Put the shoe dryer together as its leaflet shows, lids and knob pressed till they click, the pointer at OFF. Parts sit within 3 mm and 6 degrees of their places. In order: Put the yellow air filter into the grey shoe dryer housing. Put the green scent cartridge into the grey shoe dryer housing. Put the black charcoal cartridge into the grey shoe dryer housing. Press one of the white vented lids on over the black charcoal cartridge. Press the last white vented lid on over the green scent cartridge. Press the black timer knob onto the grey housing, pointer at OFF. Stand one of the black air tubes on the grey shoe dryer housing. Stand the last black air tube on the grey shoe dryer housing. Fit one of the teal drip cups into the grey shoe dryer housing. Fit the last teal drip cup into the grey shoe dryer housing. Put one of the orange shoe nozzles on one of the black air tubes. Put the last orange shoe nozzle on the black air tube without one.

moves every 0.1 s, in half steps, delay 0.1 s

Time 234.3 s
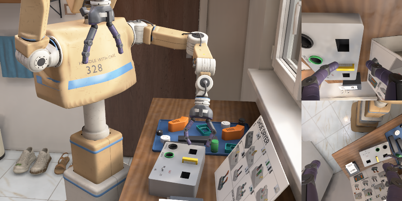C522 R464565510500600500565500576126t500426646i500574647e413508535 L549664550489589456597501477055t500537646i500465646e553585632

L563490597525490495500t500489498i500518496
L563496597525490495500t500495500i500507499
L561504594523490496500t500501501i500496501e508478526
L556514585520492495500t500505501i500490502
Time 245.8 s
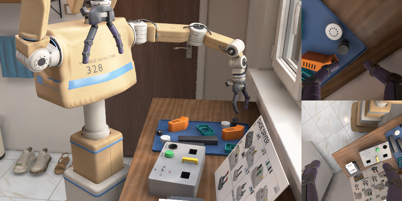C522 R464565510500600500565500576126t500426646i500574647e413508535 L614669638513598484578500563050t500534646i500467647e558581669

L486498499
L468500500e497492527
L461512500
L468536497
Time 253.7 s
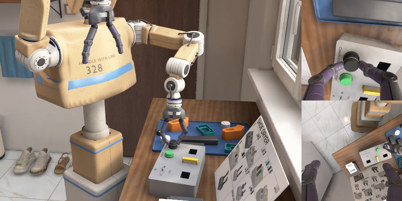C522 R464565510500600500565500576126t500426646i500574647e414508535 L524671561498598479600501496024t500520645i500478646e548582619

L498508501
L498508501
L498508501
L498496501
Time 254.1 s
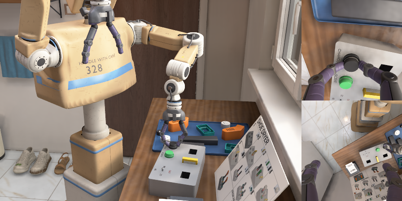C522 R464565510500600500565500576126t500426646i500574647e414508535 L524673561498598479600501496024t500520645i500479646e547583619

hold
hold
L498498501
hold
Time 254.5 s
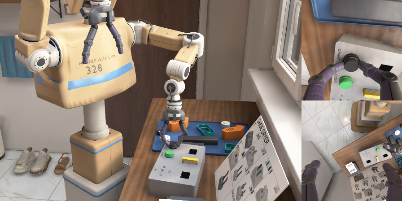C522 R464565510500600500565500576126t500426646i500574647e414508535 L524673561498598479600501496024t500520645i500479646e547583619

hold
Lt500483494i500527489
Lt500497499i500505499
Lt500502500i500499500
Lt500503500i500497500
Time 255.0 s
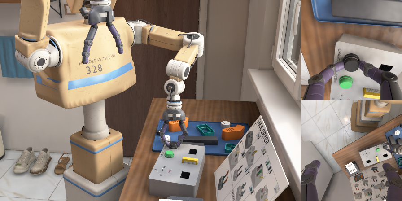C522 R464565510500600500565500576126t500426646i500574647e414508535 L524673561498598479600501496026t500521646i500478646e547583619

Lt500508500i500493500
Lt500509500i500492500
Lt500506500i500494500
Li500498500
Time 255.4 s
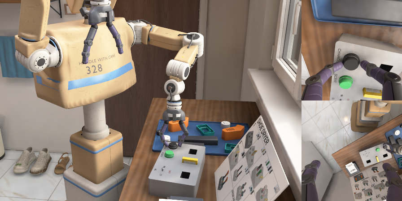C522 R464565510500600500565500576126t500426646i500574647e414508535 L524673561498598479600501496039t500528646i500472647e547583619

L500490504
L503476510500498500500
L513462523502498499500t500510500i500491500
L532452544504498500500
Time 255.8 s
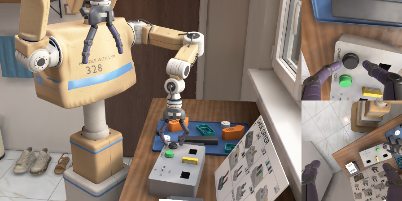C522 R464565510500600500565500576126t500426646i500574647e414508535 L524671561498598479600501497044t500530646i500470647e548582620

L552452562504496500500t500508500
L565464576505496501500
L573476587507494500500
L576486588507494500500
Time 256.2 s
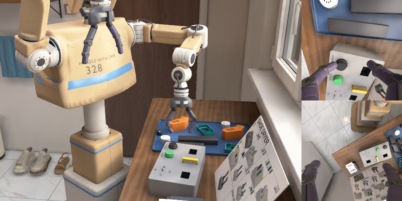C522 R464565510500600500565500576126t500426646i500574647e414508535 L534662573499598481600501499061t500540646i500461647e554576632

L576494588507494500500e517488582
L577498585509494499500e511488572
L577502585509494499500e507494568
L574506584509494499500e505500564
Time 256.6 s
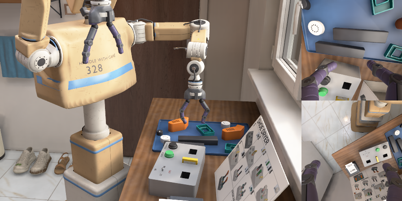C522 R464565510500600500565500576126t500426646i500574647e414508535 L551661592499599486600501504062t500540646i500461647e559573651

L575508586507494500500e501500562
L576512583506494499500
L576514583508494498500
L576518583508494498500
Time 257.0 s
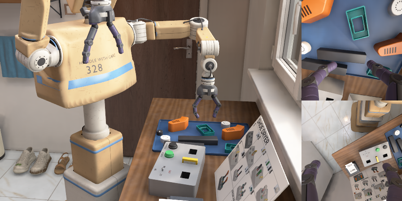C522 R464565510500600500565500576126t500426646i500574647e414508534 L567663610499600491600502508062t500540646i500461647e559573665

L576520583508494498500
L573524583508494498500
L570526577506494499500
L565530573505496497500
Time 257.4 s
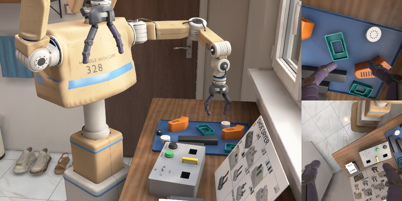C522 R464565510500600500565500576126t500426646i500574647e413508534 L583668628499600496599501513062t500540646i500461647e558576671

L557532562505496497500
L537530544
L520522523
L505510509
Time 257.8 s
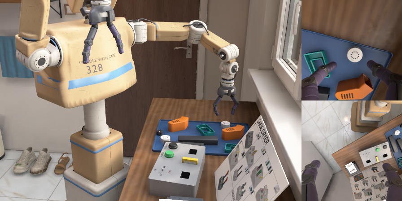C522 R464565510500600500565500576126t500426646i500574647e413508534 L595675641499600499599501515062t500540646i500461647e558579671

L498500501501500497500
hold
hold
hold
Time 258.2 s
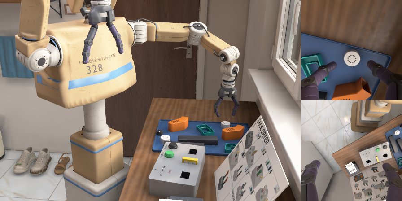C522 R464565510500600500565500576126t500426646i500574647e413508534 L597677642500600500599500515062t500540646i500461647e558580670

hold
L495496496
hold
L495496499
hold
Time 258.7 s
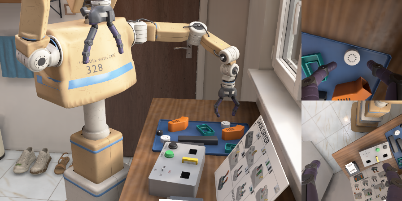C522 R464565510500600500565500576126t500426646i500574647e413508534 L596677641501600500599500515062t500540646i500461647e558580670

hold
L499510498
L500526496
L500538496
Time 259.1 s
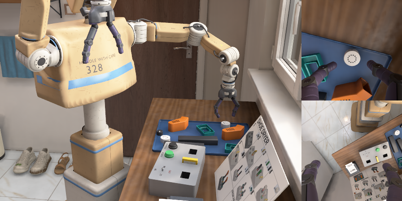C522 R464565510500600500565500576126t500426646i500574647e413508534 L597679641500600500599500515062t500540646i500461647e558581670

L498542497500500500500
L497536499
L496526500t500494500i500506500
L496516500t500488500i500512500
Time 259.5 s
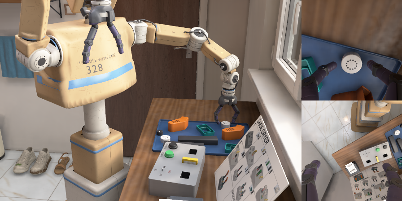C522 R464565510500600500565500576126t500426646i500574647e413508534 L597688641500600500599500515062t500540646i500461647e558587665

L497506499t500488500i500512500
L497500499t500488500i500512500
Lt500497499i500505499
Lt500487496i500520494
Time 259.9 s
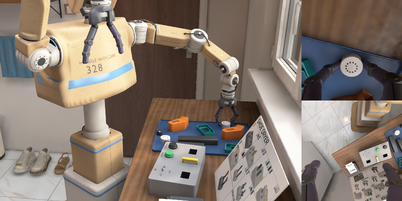C522 R464565510500600500565500576126t500426646i500574647e413508534 L597690641500600500599500515041t500528646i500471647e558588664

Lt500477491i500534485
Lt500471488i500541480
Li500540481
L497484499t500471488i500541481
L497464499
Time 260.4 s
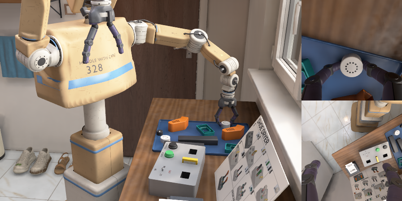C522 R464565510500600500565500576126t500426646i500574647e413508534 L597690641500600500599500515037t500527645i500473646e558588664

L482446485e506462510
L456438460
L436440438
L423448422501498502500
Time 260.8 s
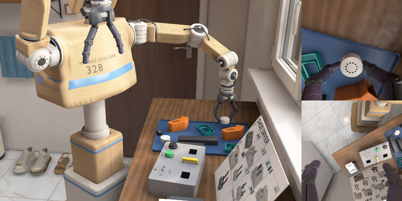C522 R464565510500600500565500576126t500426646i500574647e414508535 L593681637501600500599499515037t500527645i500473646e558582668

L419458415
L415464413501496502500
L414470411
L412472412499498503500e503490434
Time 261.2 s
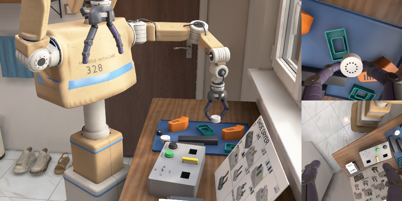C522 R464565510500600500565500576126t500426646i500574647e414508535 L577672619501600500599499517037t500527645i500473646e559578664

L411474410499498503500e499478422
L414474411e492474414
L412478412501496502500e484474405
L412480412e480482405
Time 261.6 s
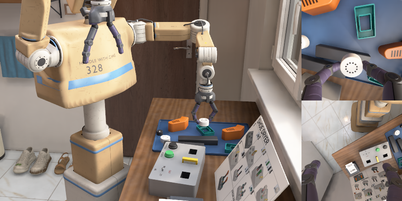C522 R464565510500600500565500576126t500426646i500574647e414508535 L560667600500600500598500518037t500527645i500473646e558574648

L411482410e468492401
L410484409500498500500e460486398
L415488413500496500500e451486403
L415492413e445496405
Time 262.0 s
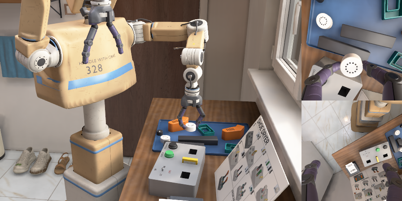C522 R464565510500600500565500576126t500426646i500574647e414508535 L542664582500600501598500521037t500527645i500473646e552570628

L425498426498498501500e449508423
L439504438
L457508458
L473512474
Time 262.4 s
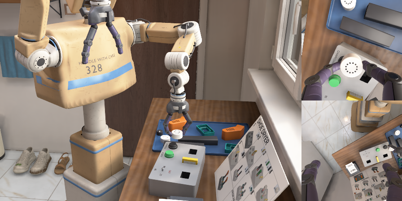C522 R463565510500600500565500576126t500426646i500574647e414508535 L526664565500600501597500522037t500527645i500473646e541571611

L484510488
hold
L499500503
hold
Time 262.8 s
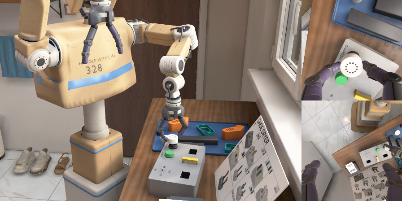C522 R464565510500600500565500576126t500426646i500574647e414508535 L523666561500600500597500522037t500527645i500473646e538573607

hold
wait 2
L500498504
L501498506
hold
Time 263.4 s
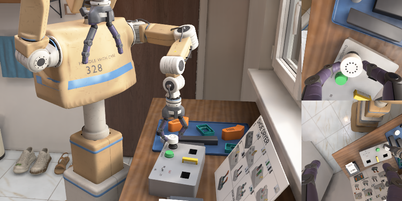C522 R464565510500600500565500576126t500426646i500574647e414508535 L523666561500600500597500522037t500527645i500473646e538573607

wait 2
L499498503
L499504503497500499500
L501508502
L501510502
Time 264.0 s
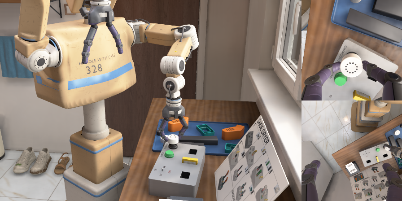C522 R464565510500600500565500576126t500426646i500574647e414508535 L523667561500600499597500522037t500527645i500473646e539573608

L499508503
L498508504
L498508501
L498510501
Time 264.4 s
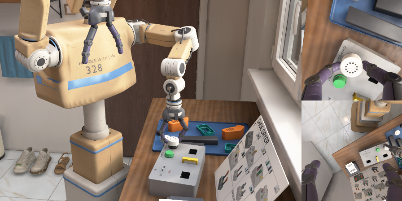C522 R464565510500600500565500576126t500426646i500574647e414508535 L523669561500600499597500522037t500527645i500473646e539575608

L499510503
L499508503
L499508503
L499508503
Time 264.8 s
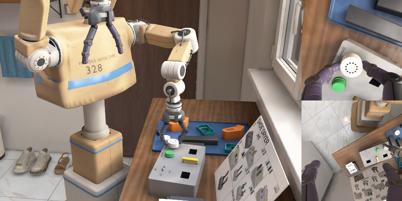C522 R464565510500600500565500576126t500426646i500574647e414508535 L524672561500600499597500522037t500527645i500473646e538577607

L499508503
L499510503
L499514503
L499498503
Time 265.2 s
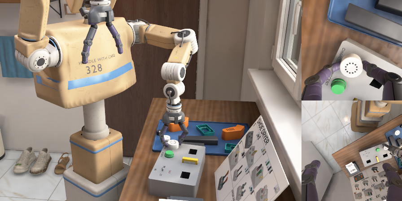C522 R463565510500600500565500576126t500426646i500574647e414508534 L524673561500600499597500522037t500526645i500472646e538578607

hold
L499498503
hold
hold
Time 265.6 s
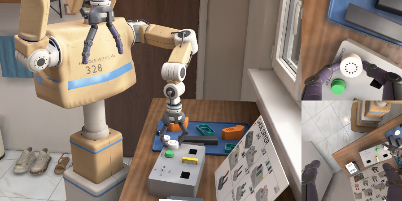C522 R464565510500600500565500576126t500426646i500574647e414508535 L524673561500600499597500522037t500526645i500472646e538578607

hold
Lt500477492i500535486
Lt500491498i500514497
Lt500501500i500499500
Lt500503500i500497500
Lt500504500i500496500
Lt500508500i500493500
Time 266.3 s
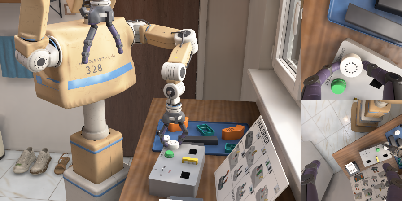C522 R464565510500600500565500576126t500426646i500574647e414508535 L524673561500600499597500522042t500529645i500470646e538578607

Li500493500
Li500496500
L498496504t500502501
L498484508500496500500
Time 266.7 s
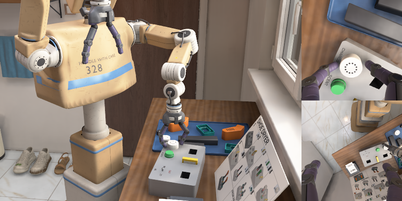C522 R464565510500600500565500576126t500426646i500574647e414508535 L524673561500600499597500522056t500536645i500463646e538578607

L498468517501490502500t500504501i500497501
L498458540503480505500i500497500
L496456569507472508500e538468545
L494466594509462508500i500499500e546470559
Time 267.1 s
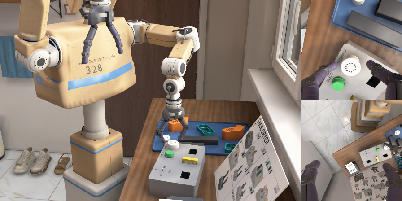C522 R464565510500600500565500576126t500426646i500574647e414508535 L523668565499600500596501530061t500539646i500462647e541575611

L492480611513454511500e543480567
L490500619516450512500e540490569
L489518617516448512500e537508571
L487540602517452509500
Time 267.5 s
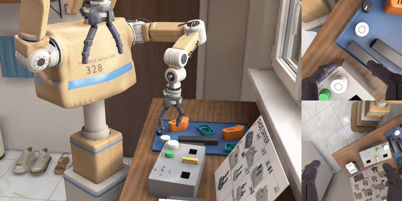C522 R464565510500600500565500576126t500426646i500574647e414508535 L522664586491599505582504557063t500540646i500461647e550570624

L487556581516460507500
L491556552512472505500
L493544525505484501500
L496526509
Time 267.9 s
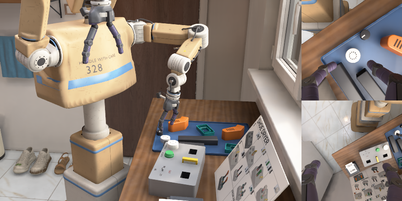C522 R464565510500600500565500576126t500426646i500574647e414508534 L519674604484598511562501579063t500540646i500461647e555578634

hold
L497498502500500500500
hold
hold
hold
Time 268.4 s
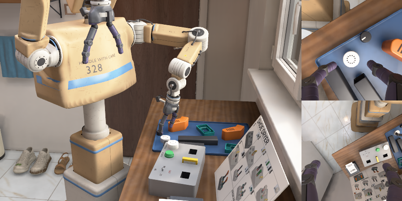C522 R464565510500600500565500576126t500426646i500574647e414508534 L519678605483598512559501581063t500540646i500461647e555581635

L497496499
L496496498
hold
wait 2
L499512503
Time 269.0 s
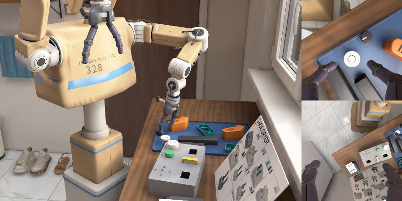C522 R464565510500600500565500576126t500426646i500574647e414508534 L519678604483598512559501581063t500540646i500461647e555581634

L499528503
L498540501502500499500
L497542502
L495536503
